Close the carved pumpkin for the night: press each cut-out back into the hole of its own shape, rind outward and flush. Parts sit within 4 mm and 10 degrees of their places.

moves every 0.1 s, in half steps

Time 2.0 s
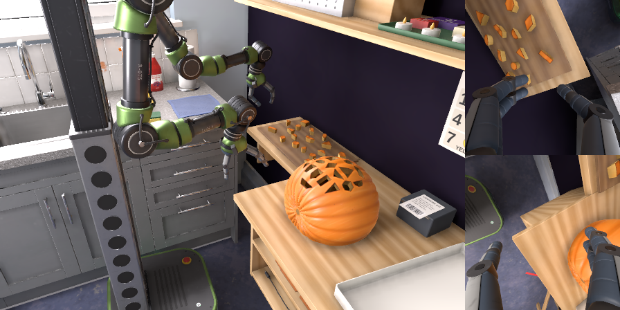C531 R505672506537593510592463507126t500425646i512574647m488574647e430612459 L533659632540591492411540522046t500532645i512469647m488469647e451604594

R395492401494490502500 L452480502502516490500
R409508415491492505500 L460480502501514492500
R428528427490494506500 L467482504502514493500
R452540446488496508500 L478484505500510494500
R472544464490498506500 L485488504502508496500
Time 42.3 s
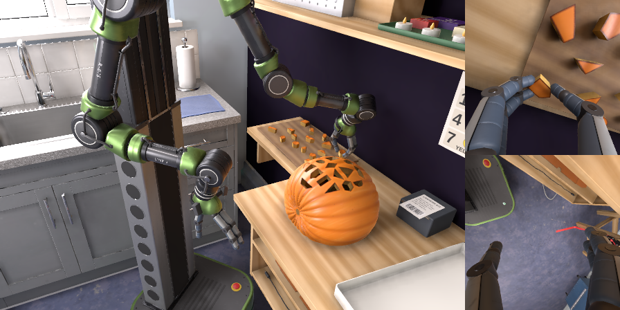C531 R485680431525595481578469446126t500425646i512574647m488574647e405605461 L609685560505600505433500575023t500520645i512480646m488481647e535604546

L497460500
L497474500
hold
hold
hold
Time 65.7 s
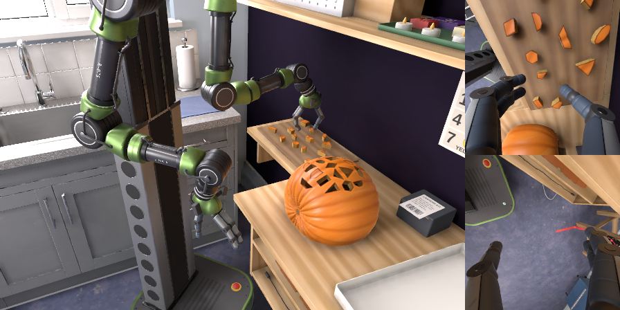C531 R485680431525595481578469446126t500425646i512574647m488574647e405605461 L574668583496600493600504509053t500536646i512466647m488466647e484614541

L467544628515442496500
L471536614512448495500
L475532594510456497500
L485532563509472498500
L493536532504486499500
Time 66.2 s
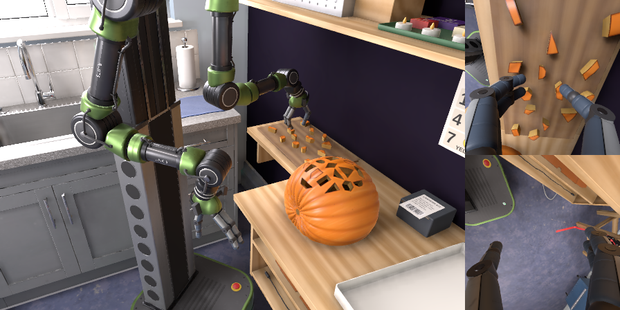C531 R485680431525595481578469446126t500425646i512574647m488574647e405605461 L568676604500600499591500541053t500536646i512466647m488466647e486614541

L496530511
L500518503
L500508500
L500502500
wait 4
L500500497
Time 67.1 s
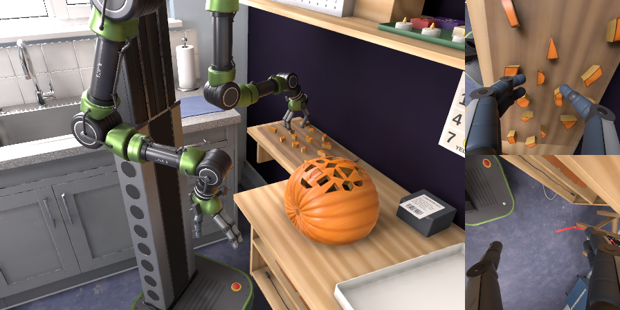C531 R485680431525595481578469446126t500425646i512574647m488574647e405605461 L568679604500600500591500542053t500536646i512466647m488466647e487614541

hold
hold
hold
L496514498t500496500i500504500m500504500
L493528498t500495500i500505500m500505500
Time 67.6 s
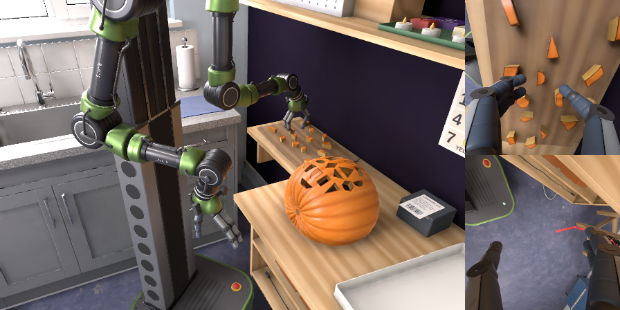C531 R485680431525595481578469446126t500425646i512574647m488574647e405605461 L568680604500600500591500542050t500534646i512467647m488467647e487614541

L493540498t500495500i500505500m500505500
L496540498t500495500i500505500m500506500
L499532498t500495500i500505500m500506500
L500524500t500495500i500505500m500506500
Lt500495500i500505500m500506500
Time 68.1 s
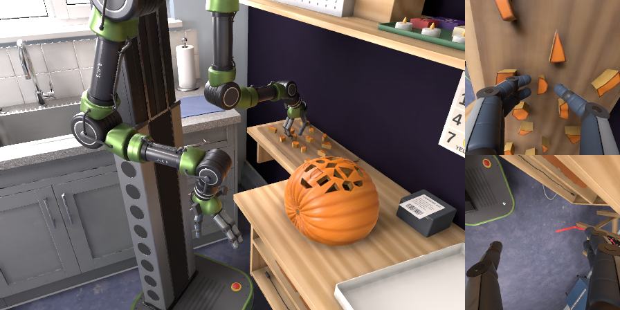C531 R485680431525595481578469446126t500425646i512574647m488574647e405605461 L568688604500600500591500542035t500527646i512475647m488475647e487614542

L500506500t500495500i500505500m500506500
Lt500495500i500505500m500506500
Lt500495500i500505500m500506500
Lt500495500i500505500m500506500
Lt500495500i500505500m500506500
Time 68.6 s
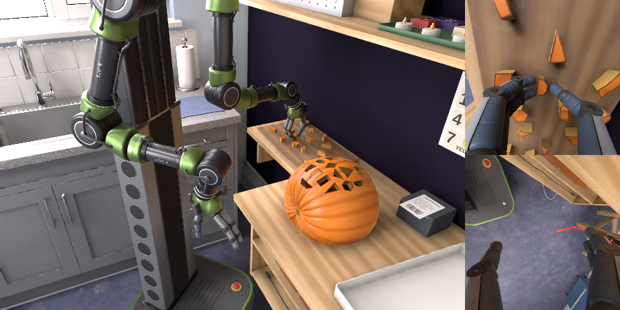C531 R485680431525595481578469446126t500425646i512574647m488574647e405605461 L568688604500600500591500542019t500519646i512482647m488484647e488614542

L497500500t500495500i500505500m500506500
Lt500495500i500505500m500506500
Lt500497500i500505500m500506500
L499494498t500498499i500501499m500502499
L500488500t500495498i500503499m500504498
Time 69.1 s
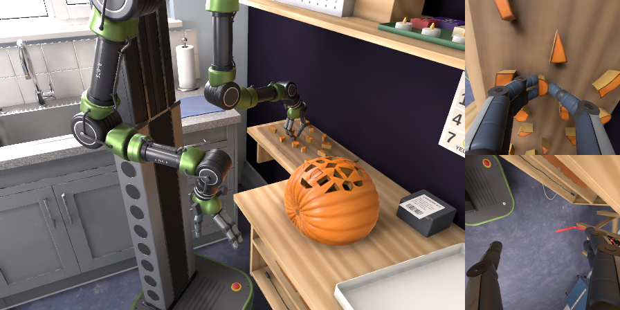C531 R485680431525595481578469446126t500425646i512574647m488574647e405605461 L568688604500600500591500542013t500517646i512485647m488488648e487614542

L500472500t500491496i500505497m500506496
L500460500t500490496i500506497m500508496
L497456500i500507498m500508497
L497462500501500502500
L497474500t500492497
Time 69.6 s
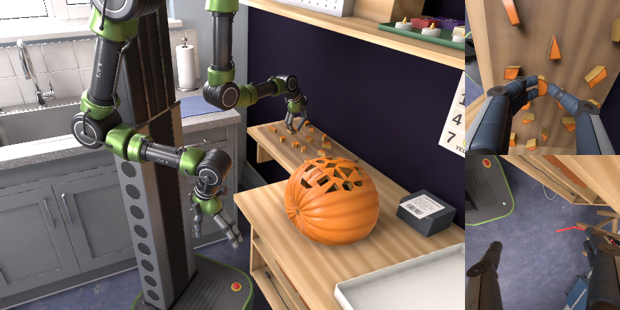C531 R485680431525595481578469446126t500425646i512574647m488574647e405605461 L567680604500600500591500542011t500515645i512486647m488488647e486614541

hold
hold
L500500500
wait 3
L509494482498506501500
L520486462497512505500
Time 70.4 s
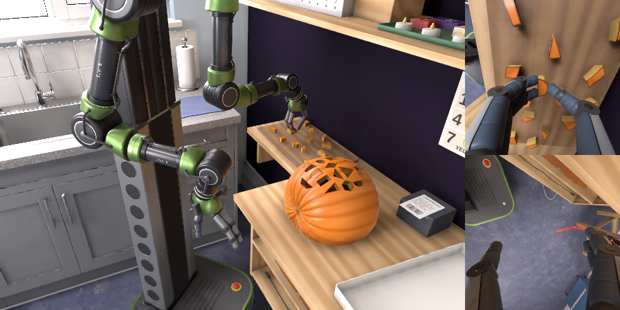C531 R485680431525595481578469446126t500425646i512574647m488574647e405605461 L568679603499600500591501541011t500515645i512486647m488488647e486614541

L533476437498520510500
L542470417496528514500
L551464393496534517500
L555458380496540520500
L557454370496542520500
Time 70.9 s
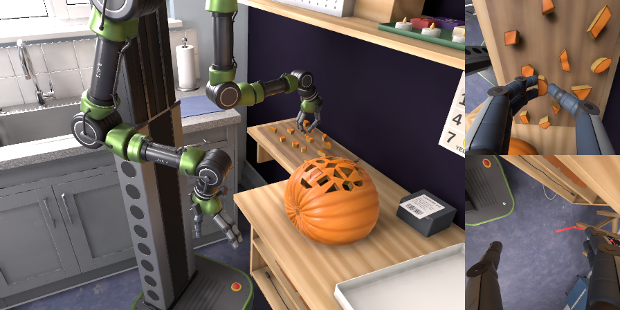C531 R485680431525595481578469446126t500425646i512574647m488574647e405605461 L577673584488599499597511521011t500515645i512486647m488488647e489614544

L558454367494544521500
L556456366496544520500
L555456364494544518500
L550454361496544517500
L545452359496544517500
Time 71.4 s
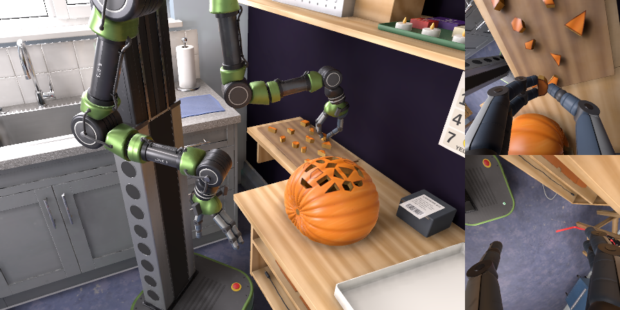C531 R485680431525595481578469446126t500425646i512574647m488574647e405605461 L589663555474597504596526488011t500515645i512486647m488488647e501614547

L541452357497544518500
L539454357497542518500
L537454358500540518500
L537454358500538518500
L537454358500538518500
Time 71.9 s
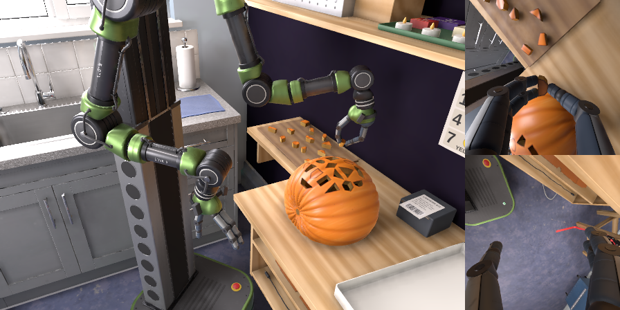C531 R485680431525595481578469446126t500425646i512574647m488574647e405605461 L598653524464592514582539459011t500515645i512486647m488488647e521610540

L537454358500536518500
L534454358501536517500
L529454358504538517500
L520456357503540516500
L510458355501540517500
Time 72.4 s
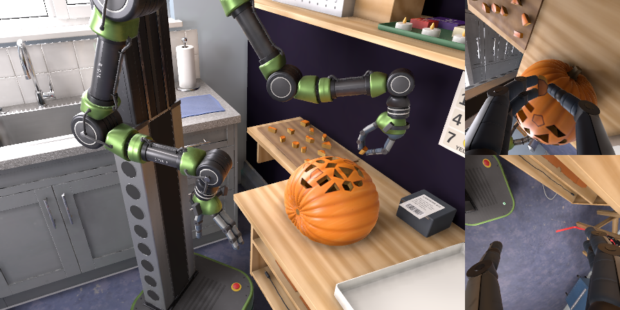C531 R485680431525595481578469446126t500425646i512574647m488574647e405605461 L606644492457586528561550439011t500515645i512486647m488488647e541598524

L496466354500542516500
L480474357502542514500
L464486365501542510500
L450494377499540508500
L446502396499536508500
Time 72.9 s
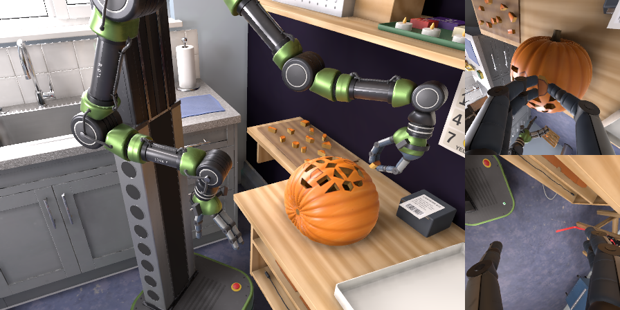C531 R485680431525595481578469446126t500425646i512574647m488574647e405605461 L602639462460581543533557424011t500515645i512486647m488488647e549582503

L447508419500530506500
L460516456498520504500
L470524489i500507497
L484522509
L491514511
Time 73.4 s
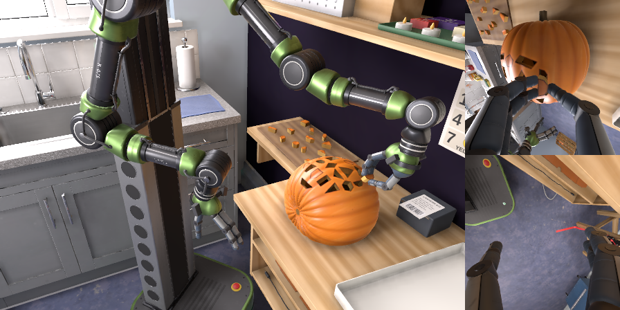C531 R485680431525595481578469446126t500425646i512574647m488574647e405605461 L593643452464579549519558421011t500515645i512486646m488488647e547579497

hold
L498502504
hold
hold
hold
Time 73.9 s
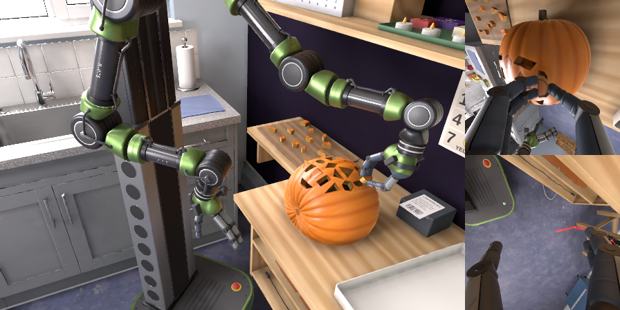C531 R485680431525595481578469446126t500425646i512574647m488574647e405605461 L593644452464580548520557420011t500515645i512486646m488488647e546580497

hold
hold
L497498505
hold
L497498505
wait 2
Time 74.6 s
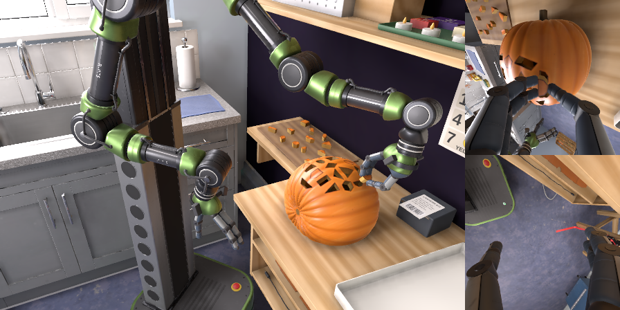C531 R485680431525595481578469446126t500425646i512574647m488574647e405605461 L593644453464580548520557420011t500515645i512486646m488488647e546581498

hold
L494504505500498500500
L491510508
L489512509501498502500
L492510509
L495506507
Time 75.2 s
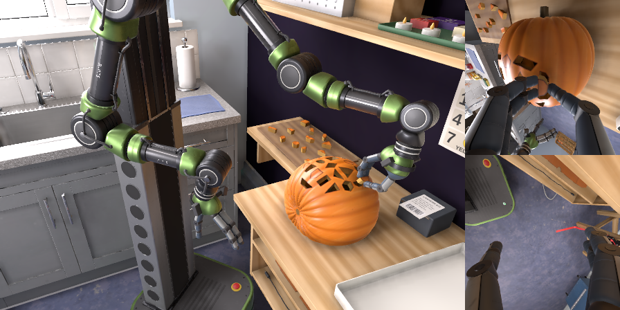C531 R485680431525595481578469446126t500425646i512574647m488574647e405605461 L592646454463579548520558421011t500515645i512486646m488488647e545582498

L497504505
hold
hold
hold
L497500503497500500500
L495504504
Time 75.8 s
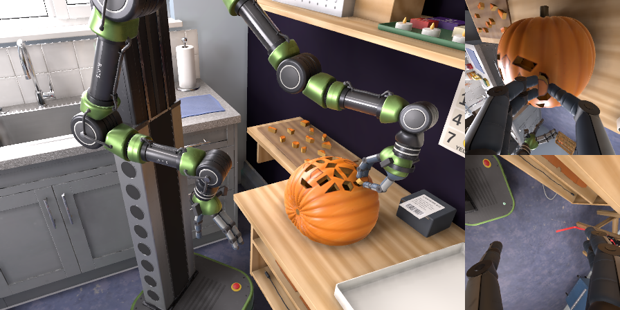C531 R485680431525595481578469446126t500425646i512574647m488574647e405605461 L592646454463579548520558421011t500515645i512486646m488488647e545582499

L494512508t500493498i500507497
L492516509
L492514509
L494508508
hold
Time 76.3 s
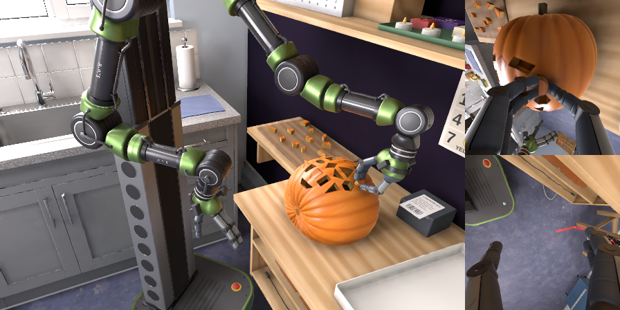C531 R485680431525595481578469446126t500425646i512574647m488574647e405605461 L590649455463580548520557420011t500516645i512487646m488488647e544584500

L497500503
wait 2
Lt500496499i500503499m500504499
Lt500501500i500501500m500501500
Lt500502500i500499500m500499500
Lt500503500i500497500m500497500
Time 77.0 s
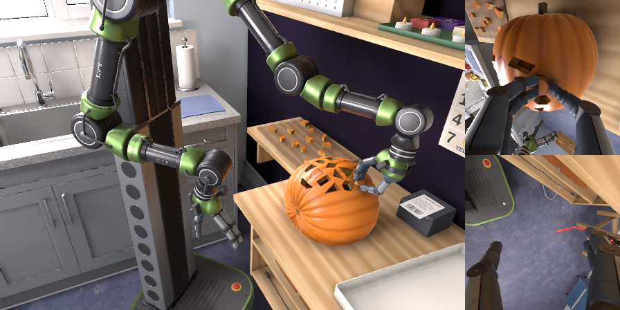C531 R485680431525595481578469446126t500425646i512574647m488574647e405605461 L590649455463580548520557420014t500518646i512485646m488487647e544585500

Lt500504500i500496500m500496500
Lt500505500i500495500m500493500
Li500497500
Lt500503500i500498500m500496499
L500494500t500501500
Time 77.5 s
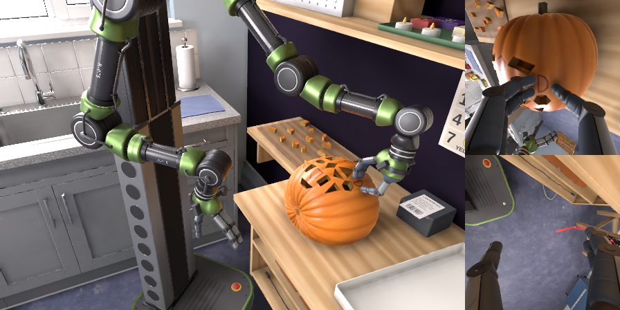C531 R485680431525595481578469446126t500425646i512574647m488574647e405605461 L590649455462580548520557420025t500523645i512481646m488481647e544585500

L503484495t500499500
L504474502t500498500
L500468518
L493476532
L489494530
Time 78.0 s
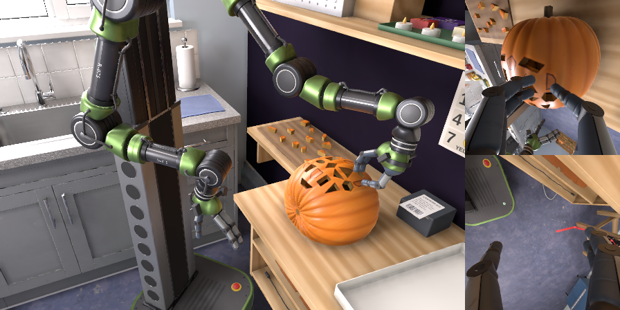C531 R485680431525595481578469446126t500425646i512574647m488574647e405605461 L590645458463580547520557420024t500521645i512480646m488480646e543586502

L488508523
L490514513
L494512508
hold
hold
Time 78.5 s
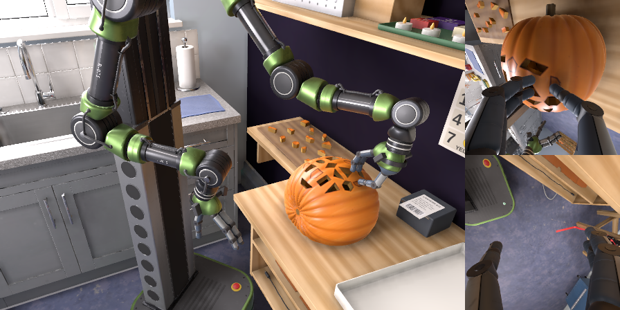C531 R485680431525595481578469446126t500425646i512574647m488574647e405605461 L589646460463580547520557420022t500519645i512480646m488480646e541589504

hold
Lt500502501
Lt500503501
L500494500t500513501i500491500m500491500
L508476491t500521500i500485500m500485500
L525462502500494500500t500522500m500487500
L544456533499486498500t500509500
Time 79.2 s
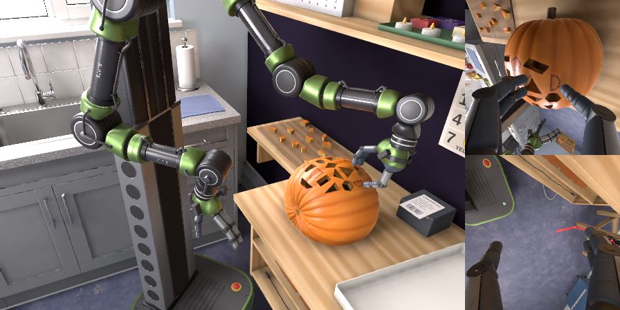C531 R485680431525595481578469446126t500425646i512574647m488574647e405605461 L592642459462580547522557421055t500540645i512467647m488467646e543587503

L560462577496478498500t500499500
L570474614493472498500
L570494638492470496500
L560520648489468493500t500498500
L542546648487468490500
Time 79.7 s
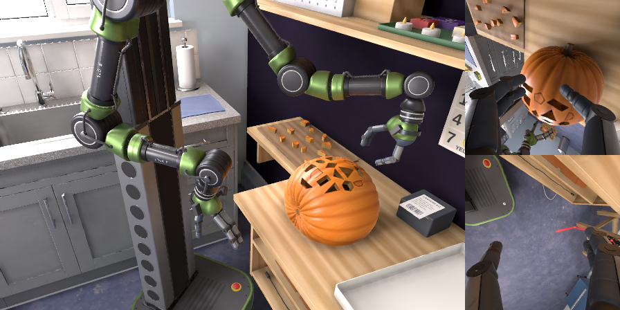C531 R485680431525595481578469446126t500425646i512574647m488574647e405605461 L606641485455584532540551424054t500536645i512466646m488466646e547591517

L525566644487468488500
L510578641490470488500
L497582639491470487500
L487580639492468488500
L479572642495466488500
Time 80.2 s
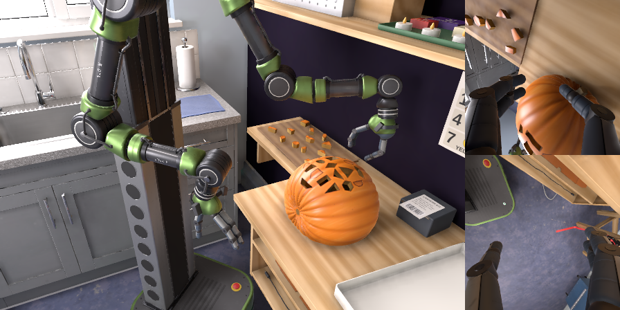C531 R485680431525595481578469446126t500425646i512574647m488574647e405605461 L608658516458589514562540433053t500536646i512466646m488466646e537602536

L471560645498464488500
L465548650500464487500
L463534655500464484500
L462524656499466480500
L462516656501466476500
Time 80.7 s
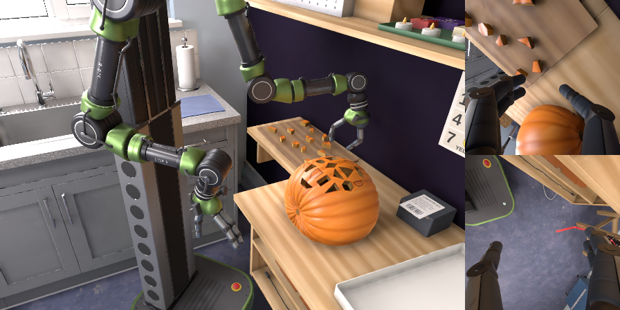C531 R485680431525595481578469446126t500425646i512574647m488574647e405605461 L601667549466594501583530452053t500536646i512466646m488466646e521610548

L459512656503468469500
L457510657506470466500
L457508657507472462500
L462508656510472465500
L466512655511474467500
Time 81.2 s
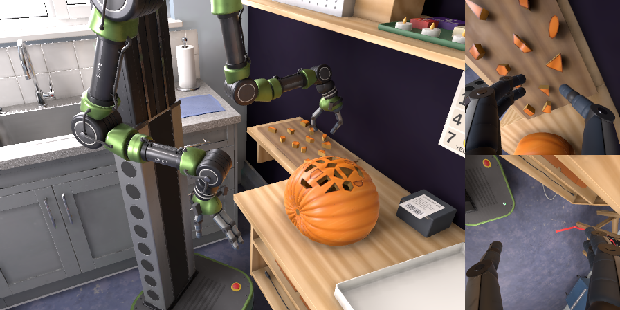C531 R485680431525595481578469446126t500425646i512574647m488574647e405605461 L593670584492600500596508474053t500536646i512466646m488466646e504614551

L474516651512478474500
L482518646512482480500
L489518633510486487500
L493516616506490492500
L494520586505494496500
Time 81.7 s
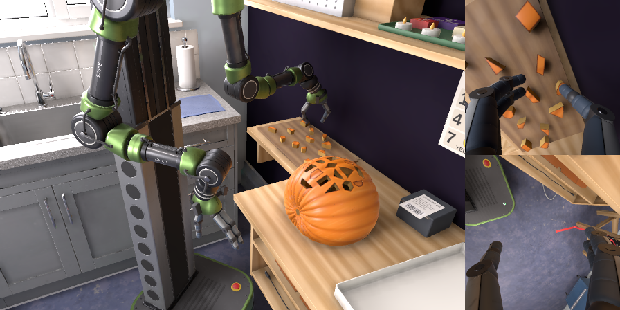C531 R485680431525595481578469446126t500425646i512574647m488574647e405605461 L590674614504600505599497486053t500536646i512466646m488466646e504613556

L496526551
L497528521
L498522504
hold
hold
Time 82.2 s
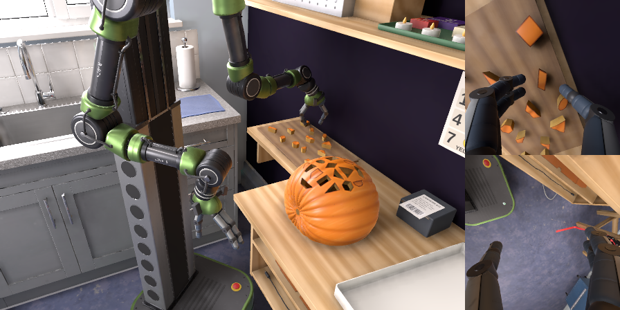C531 R485680431525595481578469446126t500425646i512574647m488574647e405605461 L590679618504600506599497487053t500536646i512466646m488466646e507612559

L499500498
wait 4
L499498498
L499498496
hold
hold
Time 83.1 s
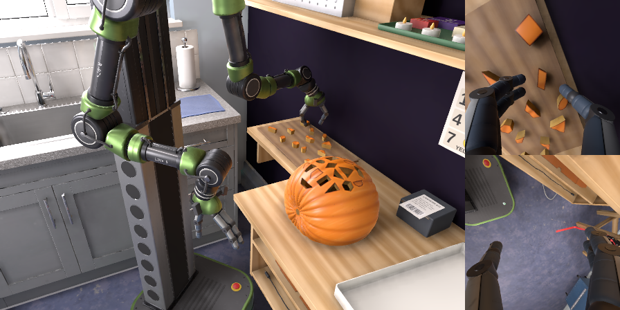C531 R485680431525595481578469446126t500425646i512574647m488574647e405605461 L590679618504600506599497487053t500536646i512466646m488466646e507612559

hold
L488488495
L478476493499500498500
L467462489497502500500
L464456489494504500500
L476466494
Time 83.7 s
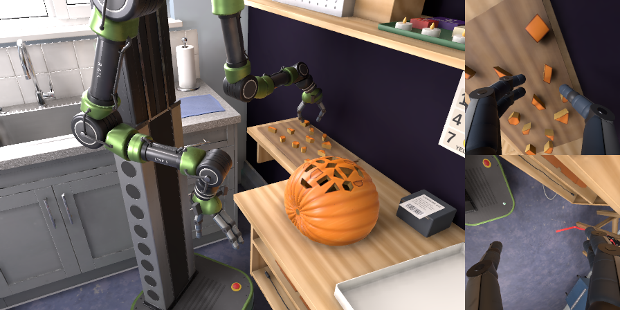C531 R485680431525595481578469446126t500425646i512574647m488574647e405605461 L585674616505600505599496486053t500536646i512465646m488466646e503613556

L496486498497500500500
L520510504498498501500
L532528510498496501500
L530534511
L521532509
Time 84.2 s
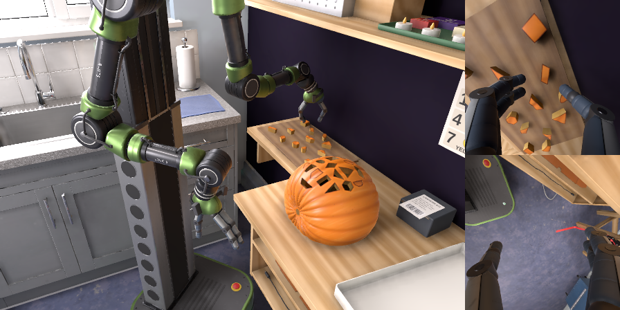C531 R485680431525595481578469446126t500425646i512574647m488574647e405605461 L589676617504600503599496487053t500536646i512466646m488466646e506612559

L508522504
L503512500
hold
hold
hold
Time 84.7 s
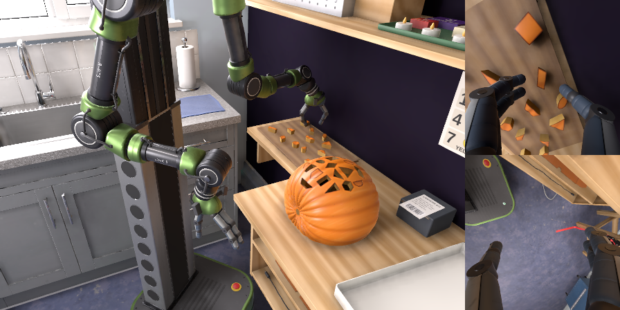C531 R485680431525595481578469446126t500425646i512574647m488574647e405605461 L590679618504600503599496487053t500536646i512466646m488466646e508612560

L497514500t500496500i500504500m500504500
L497530500498500501500t500495500i500505500m500505500
L496540498t500495500i500505500
L499540498t500495500i500505500m500505500
L497532497t500495500i500505500m500505500
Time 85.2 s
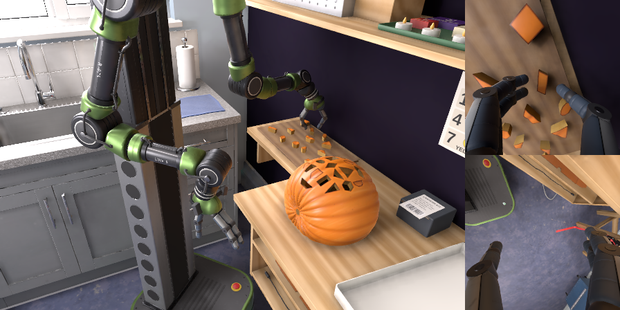C531 R485680432525595481578469446126t500425646i512574647m488574647e405605461 L590685618503600502599497487043t500530646i512471647m488470646e509612561

L499522498t500495500i500505500m500505500
L497512500t500495500i500505500m500505500
Lt500495500i500505500m500505500
Lt500495500i500505500m500505500
L499500498t500495500i500505500m500505500
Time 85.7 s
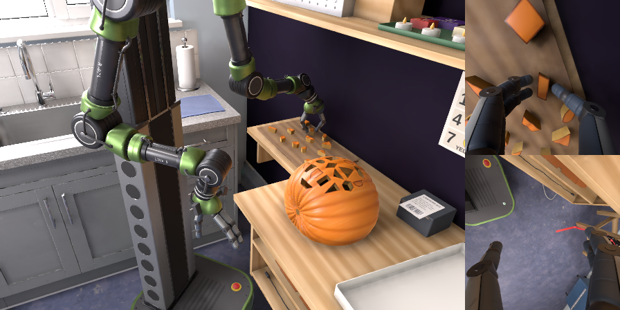C531 R485680431525595481578469446126t500425646i512574647m488574647e405605461 L590688618504600502599497487028t500523646i512478647m488478646e509612562

Lt500495500i500505500m500505500
Lt500495500i500505500m500505500
Lt500495500i500505500m500505500
Lt500495500i500505500m500505500
Lt500495500i500505500m500505500
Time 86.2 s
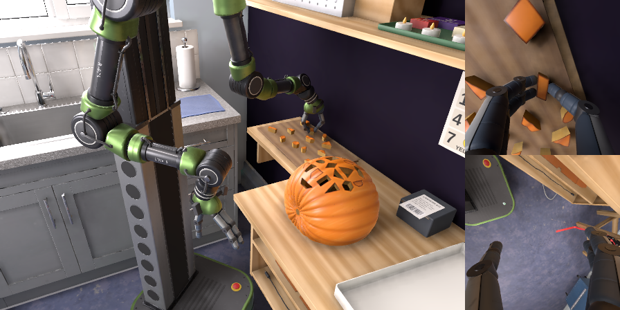C531 R485680431525595481578469446126t500425646i512574647m488574647e405605461 L590689618504600502599497487014t500516646i512485647m488485647e509612562

Lt500498499i500501499m500501499
L497494500t500495497i500503498m500503498
L497486500t500492496i500506497m500505497
L499472498t500492497i500507498m500507498
L499458498
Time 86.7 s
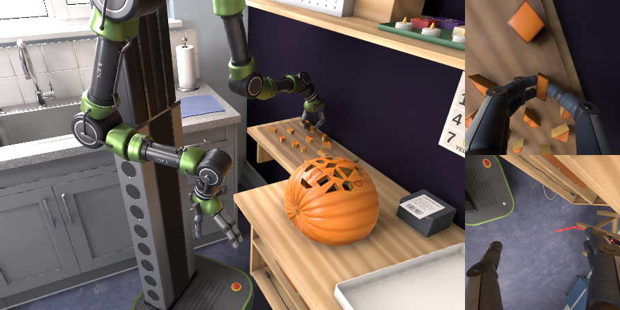C531 R485680432525595481578469446126t500425646i512574647m488574647e405605461 L590686618504600503599497487012t500514645i512485646m488485646e509612561

L499454498
L497460500
L497476500m500506498
hold
L499496498
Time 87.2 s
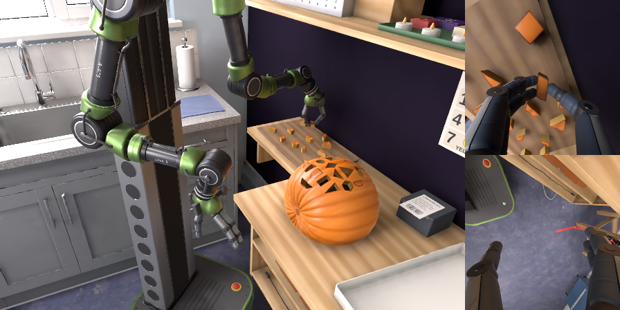C531 R485680432525595481578469446126t500425646i512574647m488574647e405605461 L590680618504600503599497487012t500515645i512485647m488485646e508612560

hold
hold
L490488495502502499500
L481478490502506499500
L467462483502514499500
L458454478500522500500
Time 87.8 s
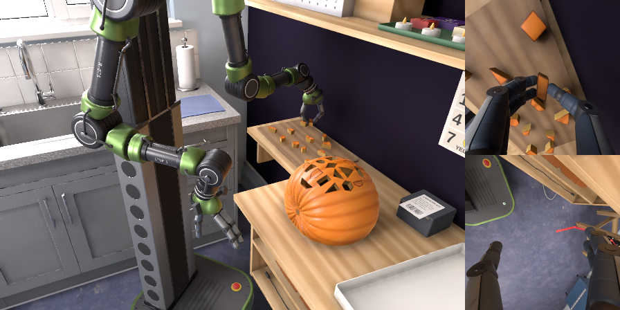C531 R485680432525595481578469446126t500425646i512574647m488574647e405605461 L586676616504600503598496482012t500515645i512485647m488485646e505613558

L451466471497540505500
L447482466495556510500
L438494455498562510500
L430498449502560506500
L435516448504546502500
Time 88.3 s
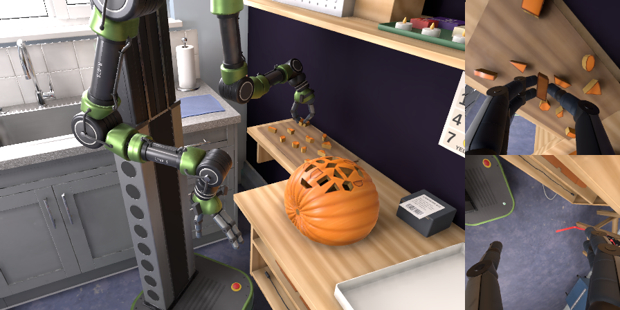C531 R485680432525595481578469446126t500425646i512574647m488574647e405605461 L573672607501600502583501445012t500515645i512485647m488485646e500614554

L447534459504532499500
L466546476503518500500
L484544490
L496530498
L500518500
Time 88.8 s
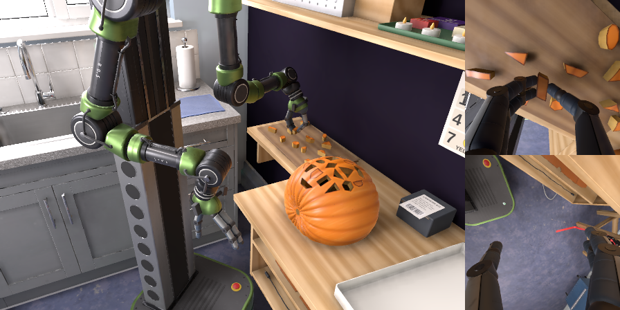C531 R485680431525595481578469446126t500425646i512574647m488574647e405605461 L568681603501600504577502436012t500515645i512485647m488485646e495614549

hold
hold
hold
L497512500
L496528498
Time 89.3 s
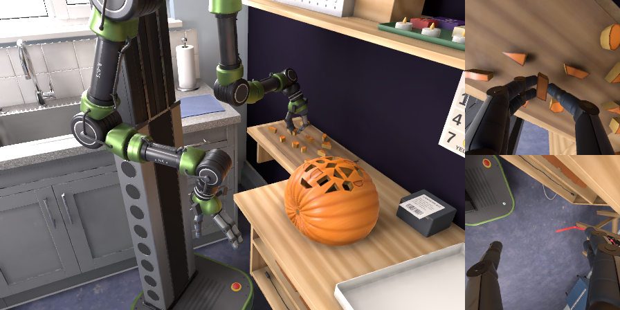C531 R485680431525595481578469446126t500425646i512574647m488574647e405605461 L568682603501600504577502436012t500515645i512485647m488485646e496614550

L496534498
L499530498
L500522500
L500516500
L499510498
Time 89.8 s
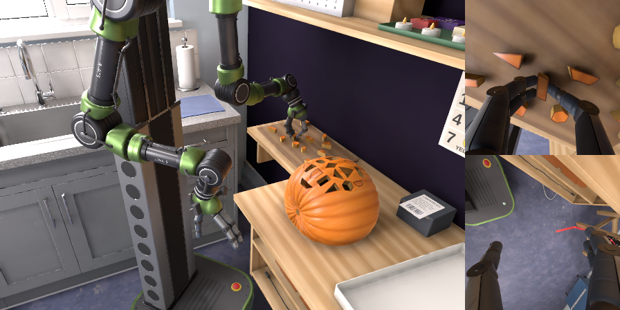C531 R485680431525595481578469446126t500425646i512574647m488574647e405605461 L568688603501600504577502436012t500515645i512485647m488485646e496614550

hold
L499502498
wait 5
L498500501
hold
hold
hold
Lt500497499i500504499m500503499
Lt500499500i500501500m500501500
Lt500502500i500498500m500498500
Lt500503500i500497500m500497500
Lt500504500i500496500m500496500
